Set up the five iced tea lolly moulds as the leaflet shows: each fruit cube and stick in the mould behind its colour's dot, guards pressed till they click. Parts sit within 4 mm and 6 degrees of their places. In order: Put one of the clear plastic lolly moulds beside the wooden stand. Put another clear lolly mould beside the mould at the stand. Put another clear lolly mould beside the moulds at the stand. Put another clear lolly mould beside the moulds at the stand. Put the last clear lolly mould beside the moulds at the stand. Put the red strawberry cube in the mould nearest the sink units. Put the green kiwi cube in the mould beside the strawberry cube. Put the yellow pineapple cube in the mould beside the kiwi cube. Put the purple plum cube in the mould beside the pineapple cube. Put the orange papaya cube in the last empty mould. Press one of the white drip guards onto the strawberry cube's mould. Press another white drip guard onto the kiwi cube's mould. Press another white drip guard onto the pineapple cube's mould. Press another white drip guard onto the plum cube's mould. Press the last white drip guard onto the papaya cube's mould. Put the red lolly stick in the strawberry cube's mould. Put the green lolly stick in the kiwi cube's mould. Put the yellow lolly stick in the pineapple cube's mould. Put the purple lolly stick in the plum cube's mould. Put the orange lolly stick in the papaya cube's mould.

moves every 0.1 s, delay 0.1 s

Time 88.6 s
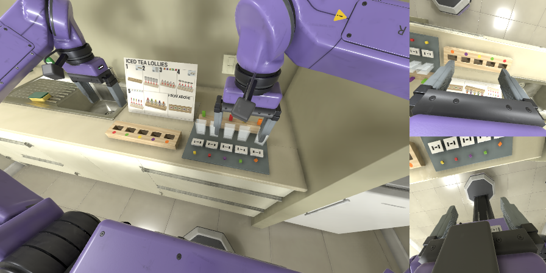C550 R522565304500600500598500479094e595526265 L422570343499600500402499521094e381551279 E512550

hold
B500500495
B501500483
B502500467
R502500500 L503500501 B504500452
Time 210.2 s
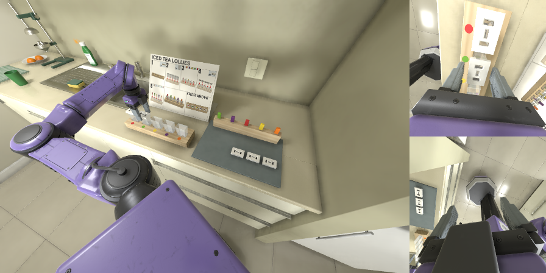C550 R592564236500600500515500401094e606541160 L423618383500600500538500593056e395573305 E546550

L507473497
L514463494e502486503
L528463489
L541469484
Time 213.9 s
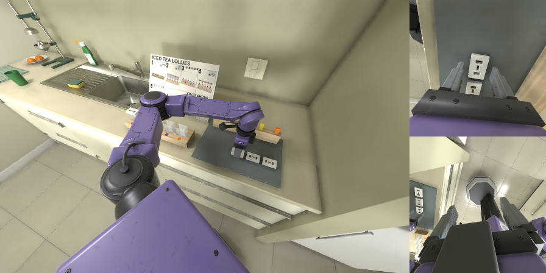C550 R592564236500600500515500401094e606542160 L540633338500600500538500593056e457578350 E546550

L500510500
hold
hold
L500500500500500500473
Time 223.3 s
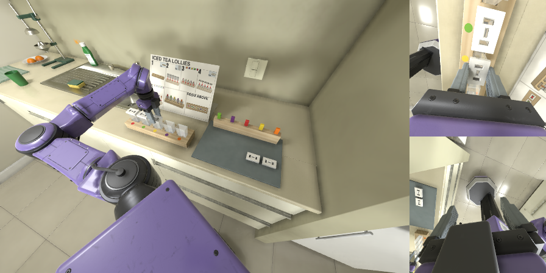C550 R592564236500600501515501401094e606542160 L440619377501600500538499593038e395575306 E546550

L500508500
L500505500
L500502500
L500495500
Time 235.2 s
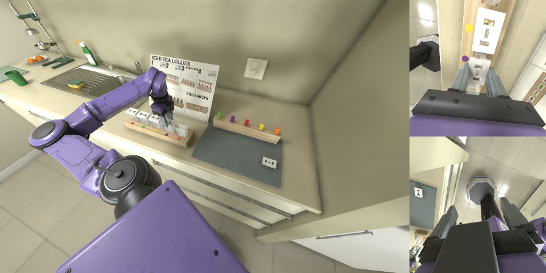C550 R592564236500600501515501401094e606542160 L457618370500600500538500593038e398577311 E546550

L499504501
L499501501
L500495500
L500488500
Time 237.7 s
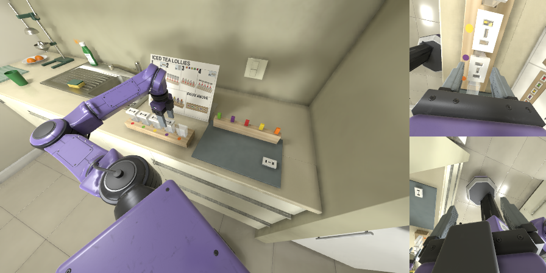C550 R592564236500600500515500401094e606542160 L457615370500600500538500593056e398576312 E546550

L548487482
L561498477
L568506474
L570510472
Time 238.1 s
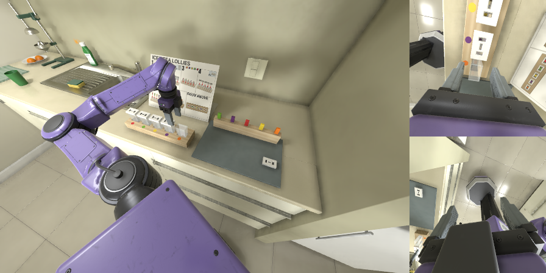C550 R592564236500600500515500401094e606542160 L469610365500600500538500593056e403576319 E546550

L571512472
L571513472
L572514472
L572514472e552492539
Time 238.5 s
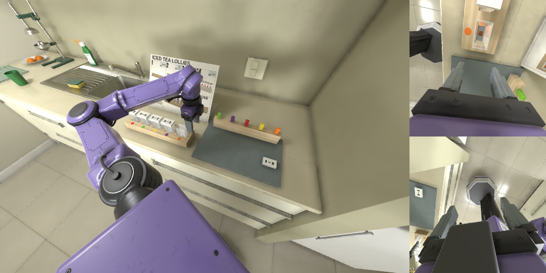C550 R592564236500600500515500401094e606542160 L491613357499600500538500593056e413574331 E546550

L572514471e559496537
L572514471
L573514471
L573514471
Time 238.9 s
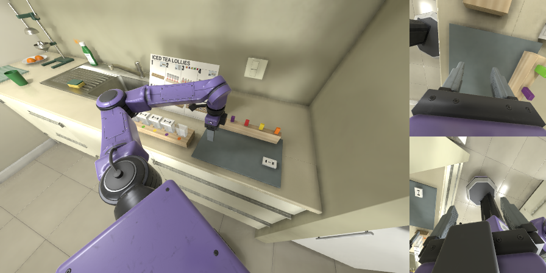C550 R592564236500600500515500401094e606541160 L514617348499600500538500593056e431572343 E546550

L573514472
L573514472
L573514472
L572514472
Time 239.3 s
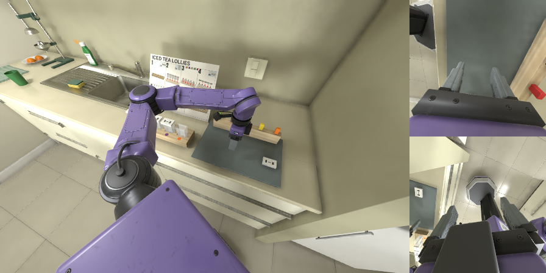C550 R592564236500600500515500401094e606541160 L537621339499600500538500593056e454572350 E546550

L572514472
L569514473
L564513475
L551511480
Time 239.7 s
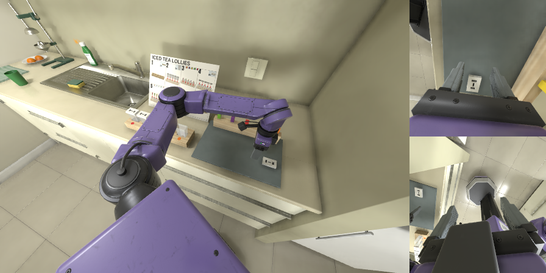C550 R592564236500600500515500401094e606541160 L559626331499600500538500593056e477574349 E546550

L536507486
L521504492
hold
hold
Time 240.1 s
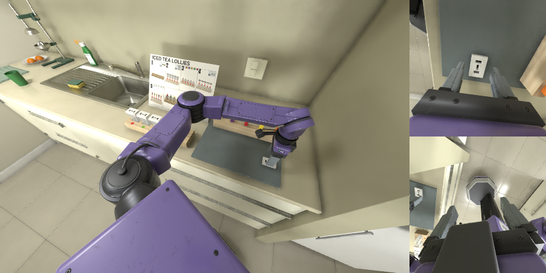C550 R592564236500600500515500401094e605541160 L572628325500600500538500593056e491575345 E546550

hold
hold
L500506500
L500511500
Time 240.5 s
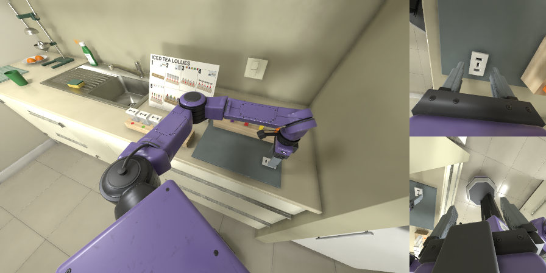C550 R592564236500600500515500401094e606542160 L574629325500600500538500593056e492575345 E546550

L500519500
L500523500
L500522500
L500517500
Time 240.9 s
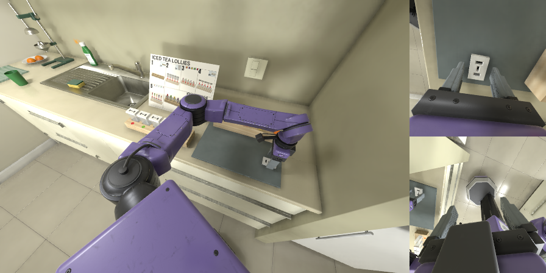C550 R592564236500600500515500401094e606541160 L574634325500600500538500593056e492578345 E546550

L500510500
L500505500
hold
L500501500500500500473
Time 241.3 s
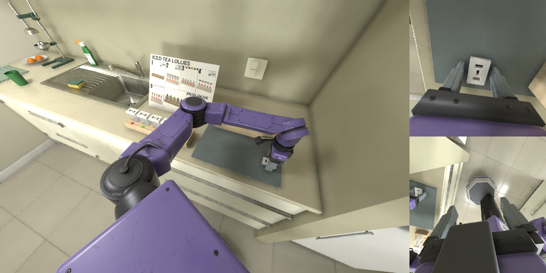C550 R592564236500600500515500401094e606542160 L574638325500600500538500593056e492580344 E546550

L500500500
hold
hold
L500499500
L499494500
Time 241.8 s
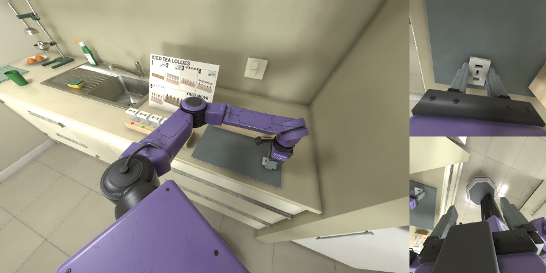C550 R592564236500600500515500401094e606541160 L574638325500600500538500593038e492580344 E546550

L496487502
L486476505
L474469510
L462469514e463486513
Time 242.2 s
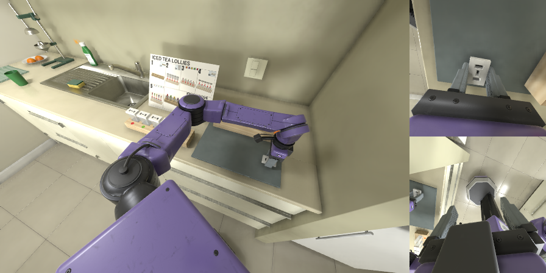C550 R592564236500600500515500401094e605541160 L571633326500600500538500593038e490578345 E546550

L455474517e457490513
L459482515
L469489511
L482494507
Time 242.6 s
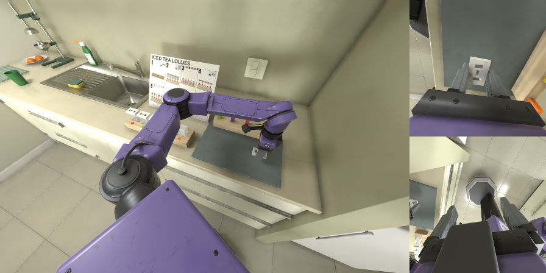C550 R592564236500600500515500401094e606542160 L559625330501600500538500593038e478574349 E546550

L491498503
hold
hold
hold
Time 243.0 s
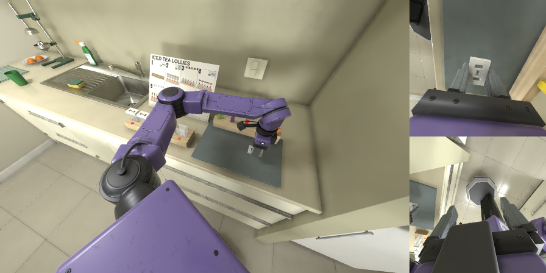C550 R592564236500600500515500401094e606542160 L556625332500600500538500593038e473574350 E546550

L495499502
L488498504
L475495509
L461493514
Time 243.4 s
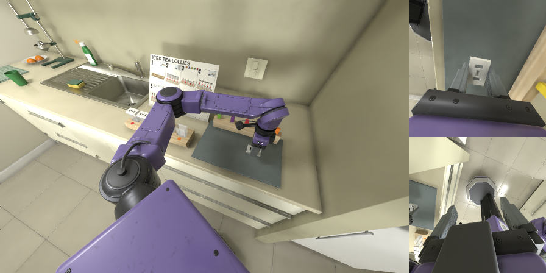C550 R592564236500600500515500401094e605541160 L554624332500600500538500593038e472574350 E546550

L449491519
L441489522
L436489524
L435488525
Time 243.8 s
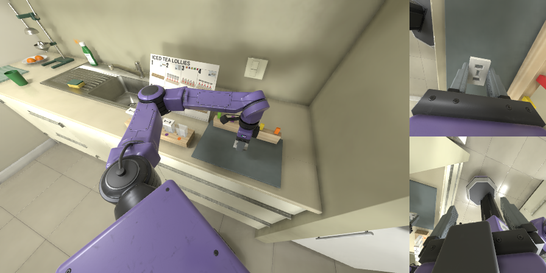C550 R592564236500600500515500401094e606542160 L538621338501600500538500593038e457573350 E546550

L434489524
L434488524
L433488524
L433488524
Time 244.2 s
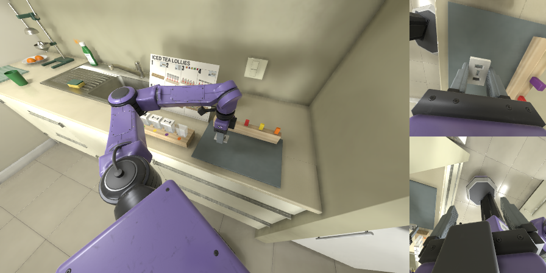C550 R592564236500600500515501401094e606542160 L518618346501600500538500593038e436572346 E546550

L433489524
L434489524
L434489525
L435489525
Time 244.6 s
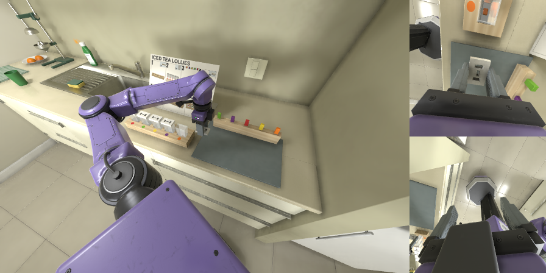C550 R592564236500600500515500401094e606542160 L499615353501600500538500593038e418573335 E546550

L438492523e465505465
L445496520e471502468
L459503515
L474507510
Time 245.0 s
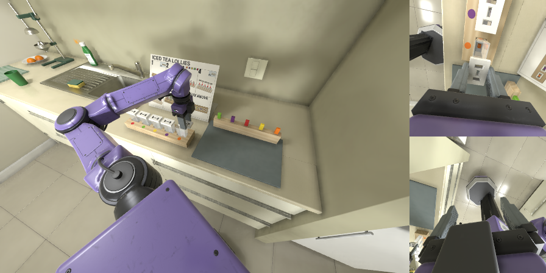C550 R592564236500600500515500401094e606542160 L478612361501600500538500593038e406575324 E546550

L487507505
hold
L498502501
hold
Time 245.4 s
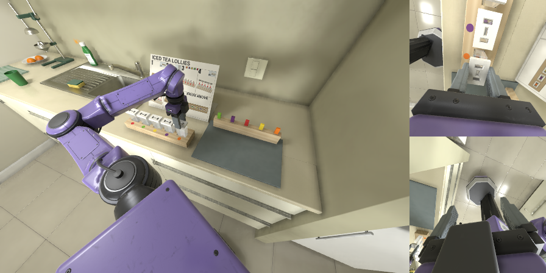C550 R592564236500600500515500401094e606542160 L473614363500600500538500593038e403575320 E546550

hold
hold
L500504500
L500507500
L500510500
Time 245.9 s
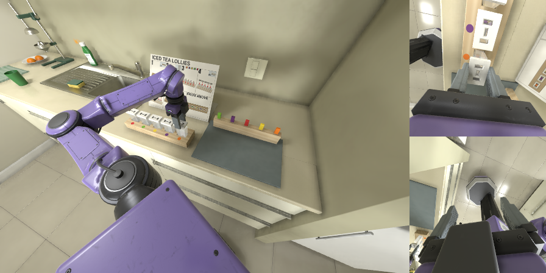C550 R592564236500600500515500401094e606541160 L473615363500600500538500593038e403575320 E546550

L500511500
L500510500
L500510500
L500508500
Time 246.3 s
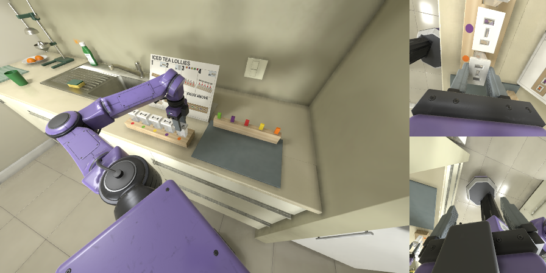C550 R592564236500600500515500401094e606541160 L473618363500600500538500593038e403576319 E546550

L500508500
hold
hold
L500504500
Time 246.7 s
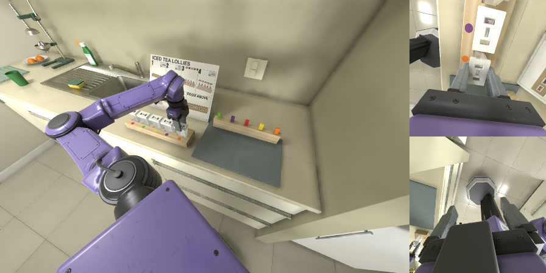C550 R592564236500600501515501401094e606542160 L473619364500600501538499593038e403576320 E546550

L500500500
L500494500
L500488500
L500485500
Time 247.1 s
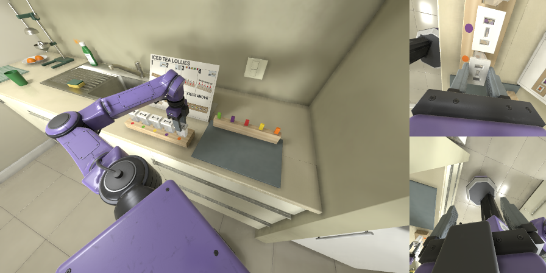C550 R592564236500600500515500401094e606541159 L473618363500600500538500593038e403576319 E546550

L500485500
hold
L500495500
hold
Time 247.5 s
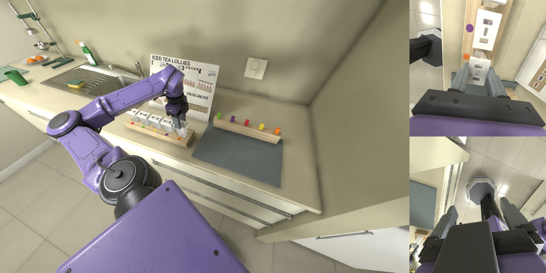C550 R592564236500600500515501401094e606541160 L473614363500600500538500593038e403576320 E546550

hold
hold
L500505500
L500510500
L500514500
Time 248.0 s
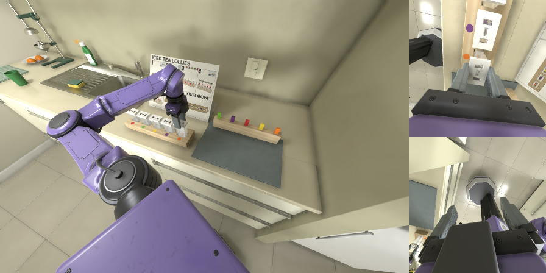C550 R592564236500600500515500401094e606542160 L473614363500600500538500593038e403576320 E546550

L500514500500500500518
hold
L500505499
hold
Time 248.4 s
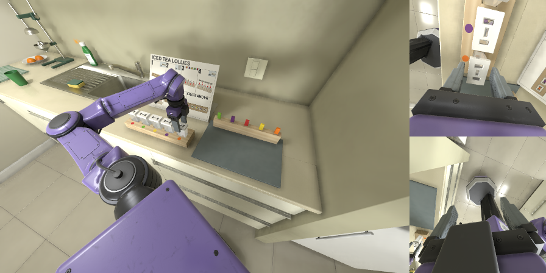C550 R592564236500600500515500401094e606541160 L473618363500600500538500593056e403576319 E546550

L500500500
L500494500
L500487500
L503481500
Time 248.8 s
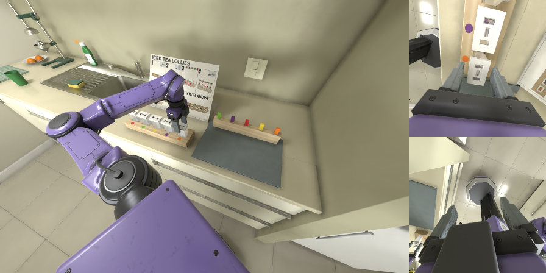C550 R592564236500600500515500401094e606542160 L473618363500600500538500593056e403576319 E546550

L508478501
L522482503
L538488504
L554494506500501500500
